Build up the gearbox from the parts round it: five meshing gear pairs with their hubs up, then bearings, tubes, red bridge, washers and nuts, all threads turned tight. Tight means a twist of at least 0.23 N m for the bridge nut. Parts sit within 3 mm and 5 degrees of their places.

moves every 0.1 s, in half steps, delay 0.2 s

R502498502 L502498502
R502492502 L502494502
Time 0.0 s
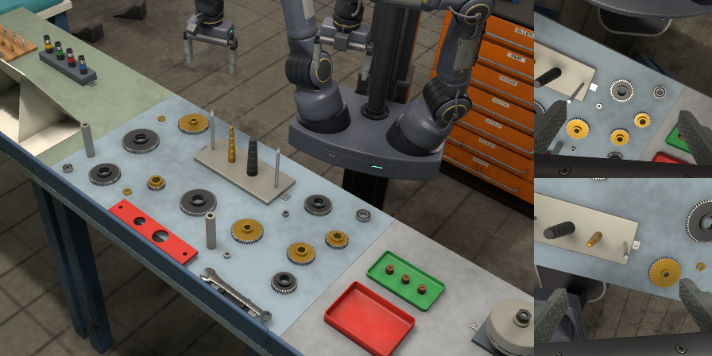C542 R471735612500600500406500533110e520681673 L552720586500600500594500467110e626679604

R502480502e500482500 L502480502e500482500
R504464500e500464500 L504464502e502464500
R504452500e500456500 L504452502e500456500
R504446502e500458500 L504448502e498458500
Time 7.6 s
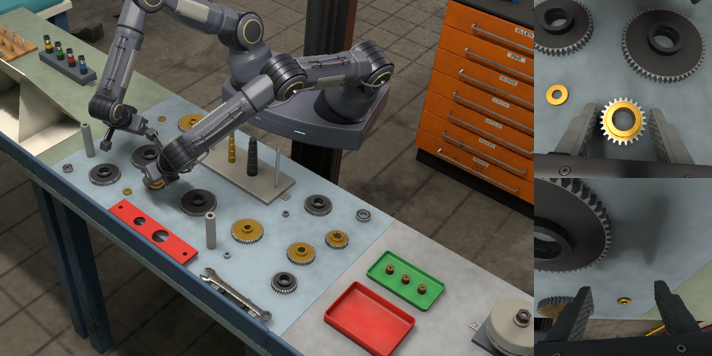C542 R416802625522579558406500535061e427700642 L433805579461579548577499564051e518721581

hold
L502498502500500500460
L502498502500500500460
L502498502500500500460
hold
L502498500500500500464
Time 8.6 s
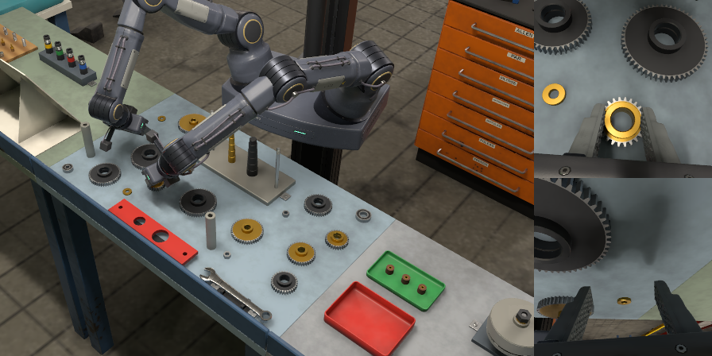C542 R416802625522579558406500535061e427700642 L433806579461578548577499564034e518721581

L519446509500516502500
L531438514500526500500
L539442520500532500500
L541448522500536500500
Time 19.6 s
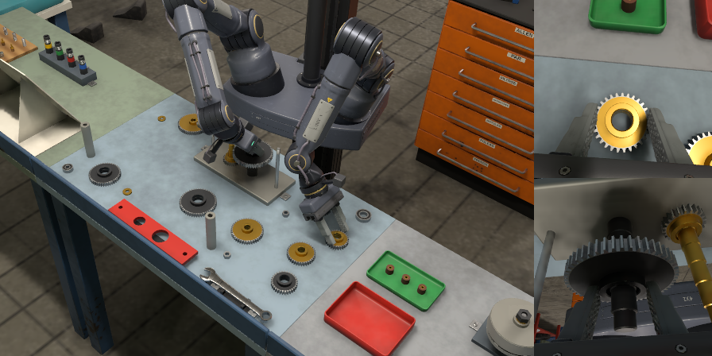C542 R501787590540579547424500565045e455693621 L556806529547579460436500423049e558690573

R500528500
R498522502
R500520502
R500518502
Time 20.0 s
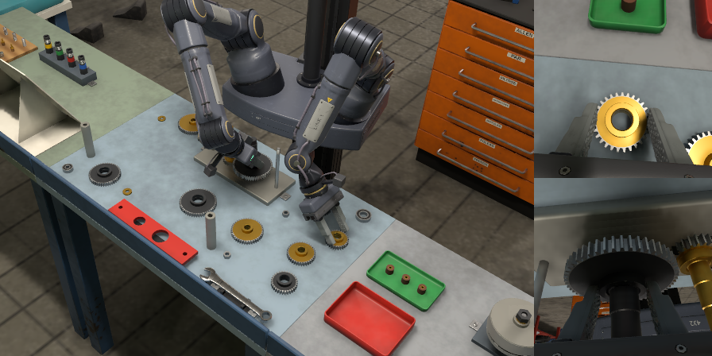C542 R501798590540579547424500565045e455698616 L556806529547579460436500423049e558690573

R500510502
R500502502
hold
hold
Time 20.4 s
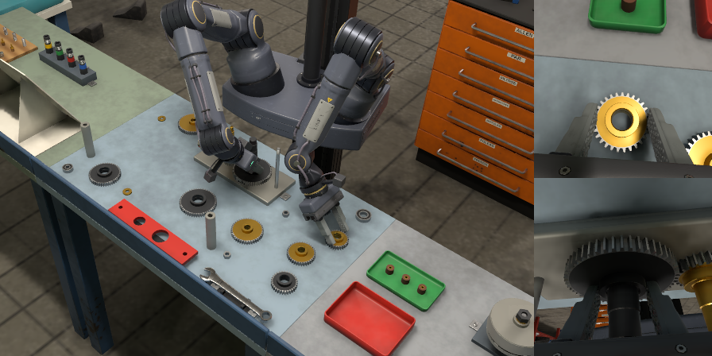C542 R501802590540579547424500565045e455701614 L556806529547579460436500423049e558690573

R500500502500500500511 L500498502500500500460
L500498502500500500460
L500498502500500500460
hold
L500498502498500500462
hold
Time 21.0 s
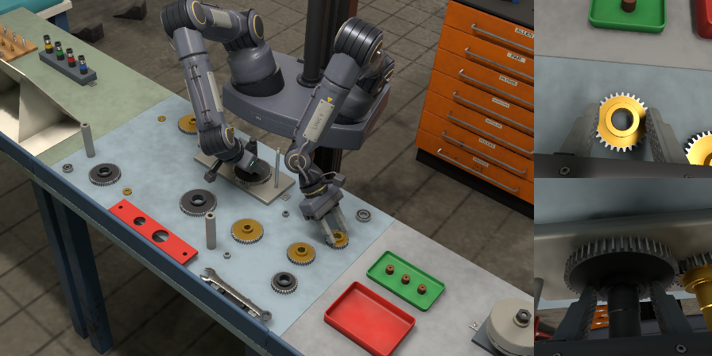C542 R501803590541579547424501565056e455701614 L556806529547579461436500423038e558690573

R496490496 L500488502500502500500
R487476487500502500500 L498470504
R474472476500510500503 L483450511500508500500
R462478466500522500500 L459434523500518500500
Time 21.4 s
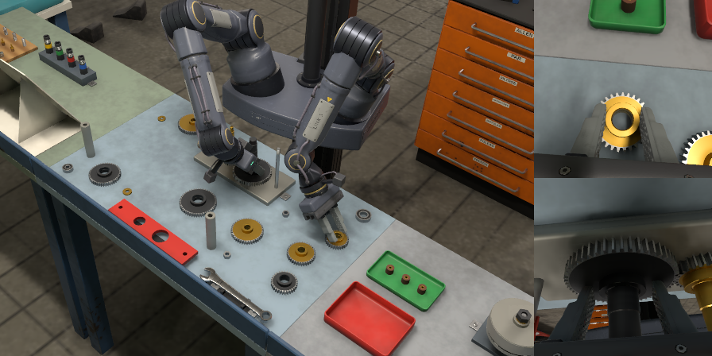C542 R500802590541579547424500565056e455701614 L556806529547579460435500424032e559689574

R452488461500532500500 L440428532500528498500
R452498461500536500500 L430432538498534498500
R454504463500536500500 L426436541498536500500
R454506465500536500500 L424438541500536500500
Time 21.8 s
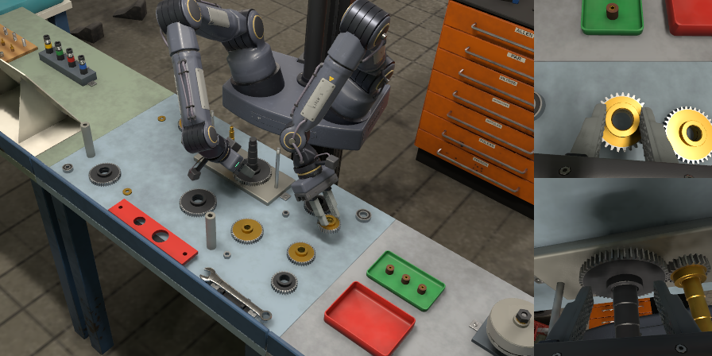C542 R493798582547578540435500576059e451701617 L548793533541579455426500433032e562681581

R454506465500536500500 L424440541500536500500
R456506463500536500500 L424442543500536500500
R454506461498538502500 L425444549500536500500
R452506463498538502500 L429452552500536500500
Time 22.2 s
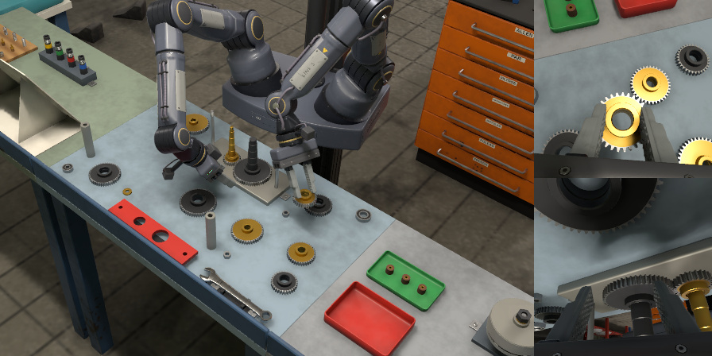C542 R482799574557578526458500591059e445703619 L532780542527579445410500456032e564674591

R454504465500536500500 L433460556500536500500
R456504465500534500500 L434466562500536500500
R464504470500528500500 L436474568500536500500
R475502479500520500500 L440480572500536500500
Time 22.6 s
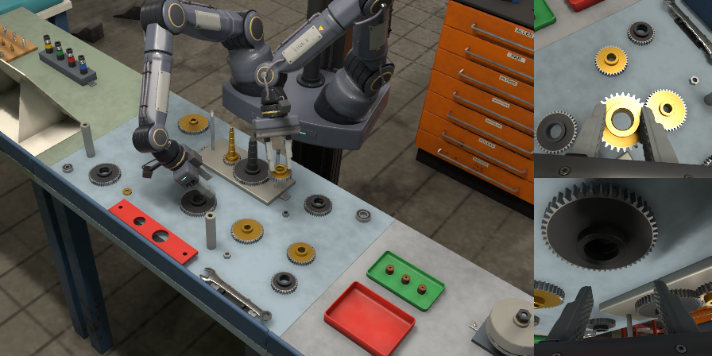C542 R471800565561579509485500599059e441705621 L516769553511579439402500482032e566670598

R487500489498512500500 L443488578500536502500
L445494583500536502500
R500498502 L449502587500536500500
L450508593500536500500
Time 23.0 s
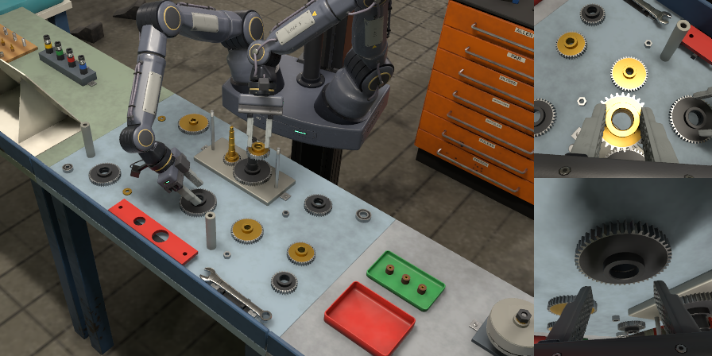C542 R465801560562578499501500600059e439707622 L502765569494579439400500510032e565668602

L453510591500534500500
L457510587500534500500
L464508574500528500500
L475504554500520500500
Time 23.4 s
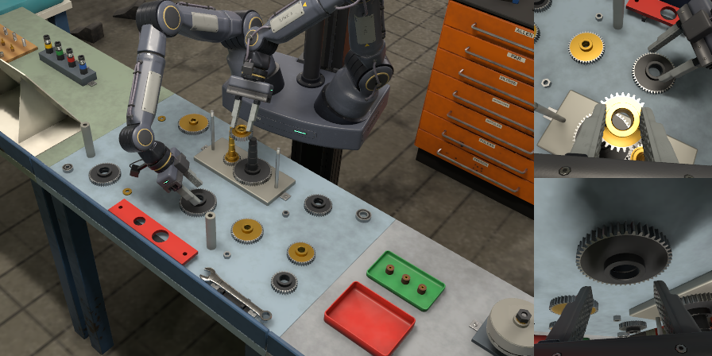C542 R465801560562578499501501600059e439707622 L490766588478579442407500536032e559668606

L486502531500512502500
L497500512
hold
hold
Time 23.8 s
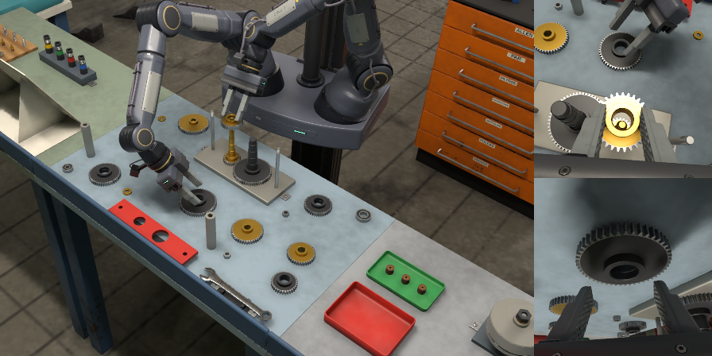C542 R465801560562578499501501600059e439707622 L484768601469578447414500551032e554668608

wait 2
R504498500 L504496500
R506498500
L504498500
hold
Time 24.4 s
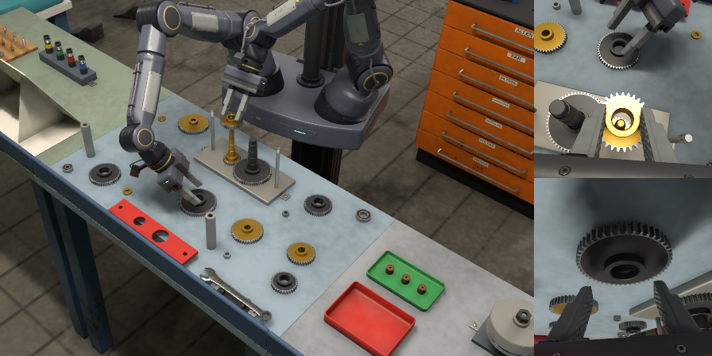C542 R465801560562578499501501600059e439707622 L484768601468578447414500551032e554668608

hold
hold
R500510504500498502500 L500512502500500498500
R500522506502494502500 L500530502
R500524506 L500548502
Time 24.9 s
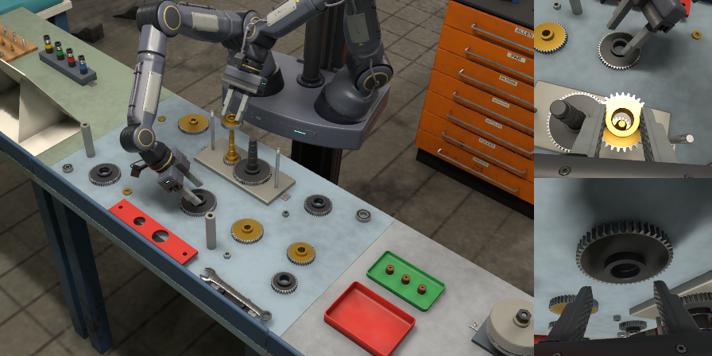C542 R465801560562579499501501600059e439707622 L484768601468578447414500551032e555668608

R500518506500496500500 L502560502
R500510504 L504566504
L504564502
L502554502
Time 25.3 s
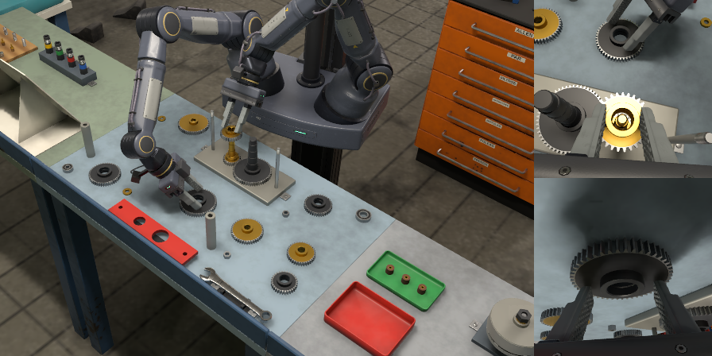C542 R465806561562579502497500600059e439710620 L484780601469579447414501551032e546672608

R502498502 L502542502
L504530502
L504526502
L502522502
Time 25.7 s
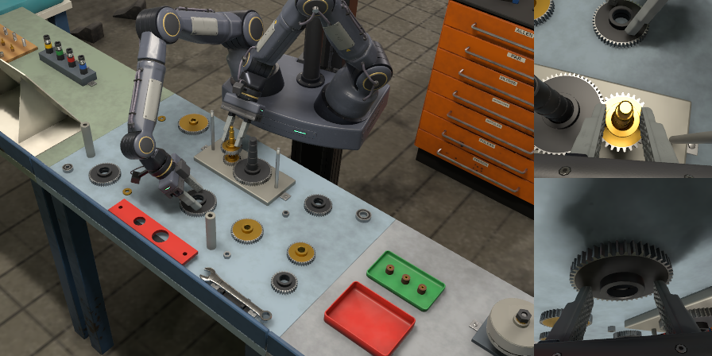C542 R465806561562579502497500600059e438710620 L484792601469579447414501551032e535678608

L502518502
L502510502
hold
hold
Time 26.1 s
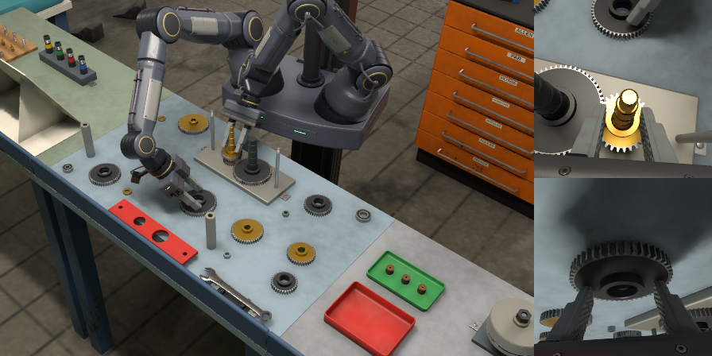C542 R465806561562579502497500600059e438710620 L484797601469579447414500551032e530681607

L502498502
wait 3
R502498500500500500460 L502498500500500500512
R502498500500500500460
R502498502500500500460
hold
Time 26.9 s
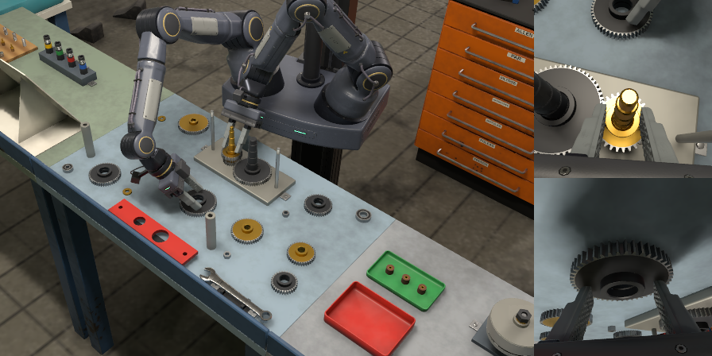C542 R465806561562579502497500600059e438710620 L484797601469579447414500551035e530681607

R502498502500500502460 L502500502
R502500502500500502490
R502500502500500500490 L502492502
R502500502500500500490 L502474502
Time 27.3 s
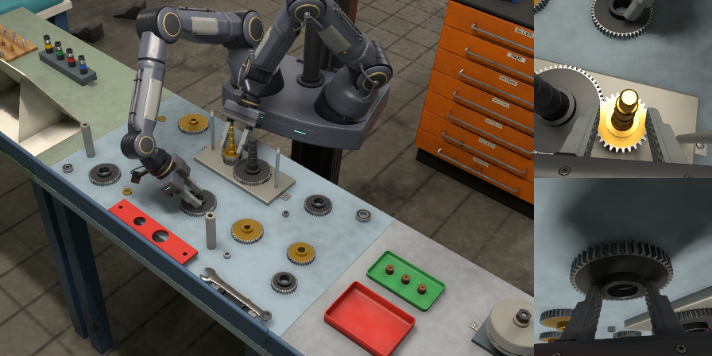C542 R465806561561579502497500600042e439710620 L484797601469579447414501551044e530681607

L502452496500500500503
L503430482500498500500
L502420462500496500500
L500422436500492502500
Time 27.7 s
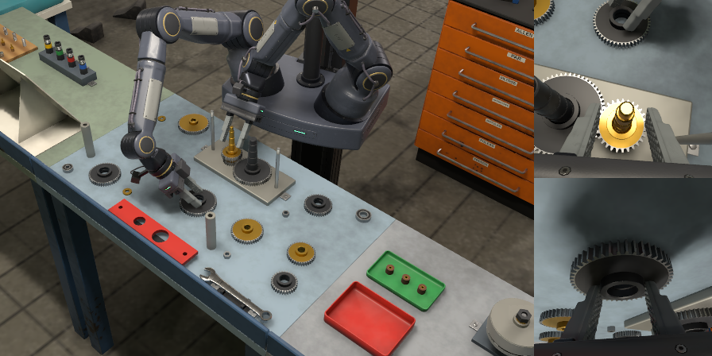C542 R465806561561579502497500600042e439710620 L484789600469579447414501551044e535678608

R504494502 L501432418500490500500
R504482502500498500500 L505442412500490500500
R506466504 L514454409500490500500
R508454506500496500500 L528474406500490500500
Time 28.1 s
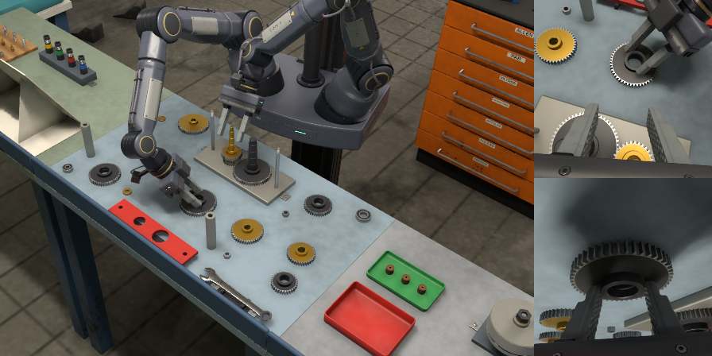C542 R465806561561579502497500600042e439710620 L484773585472579445411500546047e551671604

R513446509500492500500 L543496409498490500500
R519440513500488498500 L555520417498490500500
R523436519500484498500 L561536422500490500500
R525436522500482500500 L564542428500490502500
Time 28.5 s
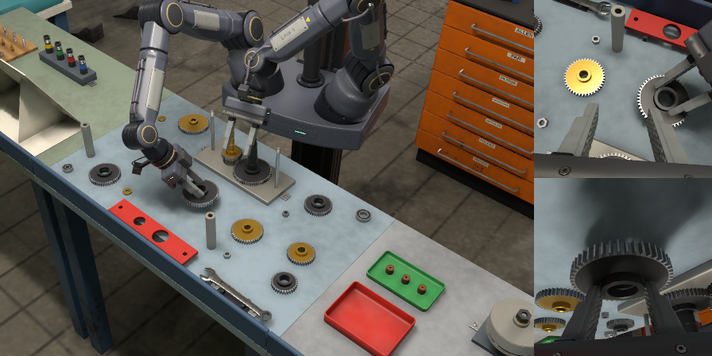C542 R467797562561579505492499600042e440705622 L491770564477579443408501539047e561670599

R530436524500482500500 L566546430500490502500
R532436526500480500500 L566548432500492500500
R532438528500478498500 L564548430498492500500
R534440528500478498500 L566546430498490500500
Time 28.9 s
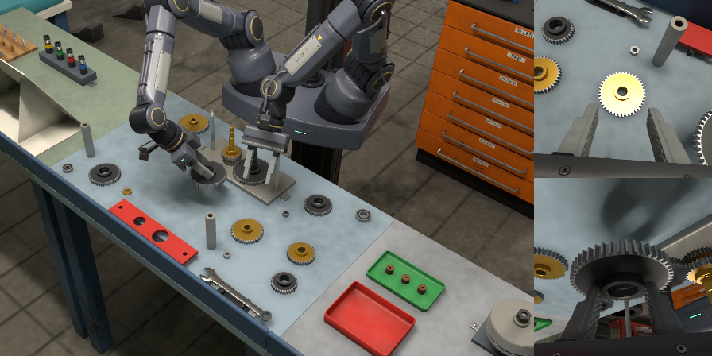C542 R473784567560579513479499598042e444697626 L504780548480579442405500532047e565672593

R538446532500478500500 L566546430500490500500
R542452535500478500500 L566546430500490500500
R544460537500478500500 L564546432500492500500
R546470537500476498500 L558542436500492500500
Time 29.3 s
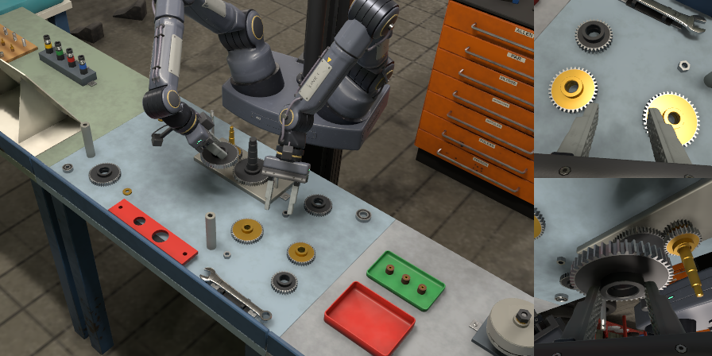C542 R481772574556579523463500593042e448689629 L519791532485579441403500525047e567677585

R551478541500476498500 L553536443498492500500
R549488541500478500500 L538526460498494500500
R546496539500480500500 L523514477
R538500534500484498500 L509506491
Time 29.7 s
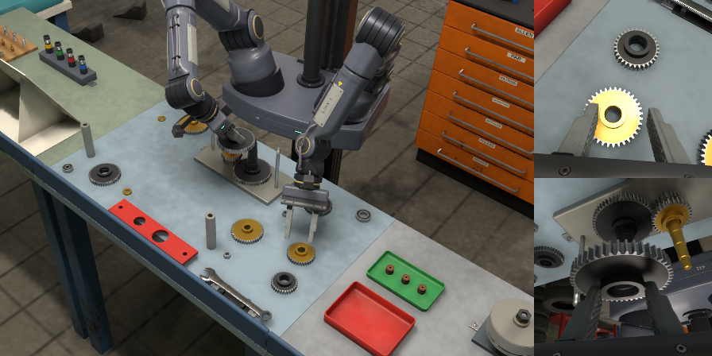C542 R491767582552579532447500585042e452684632 L531800518488579440402500519047e570685575

R532500526500488498500
R525502521500492500500
R517502515500494500500
R506498508
